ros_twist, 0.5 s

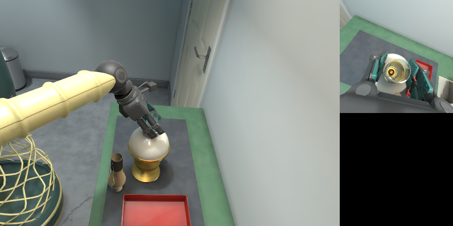R 775 -233 261, 58 10 -81, 15 -99 -1, 54. Camera 722 -822 809, 13 76 -64, 99 -5 14

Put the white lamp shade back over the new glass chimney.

twist: {linear: {x: 0.000, y: -0.001, z: -0.001}, angular: {x: -0.01, y: 0.00, z: 0.00}}
gripper: {position: 0.086}
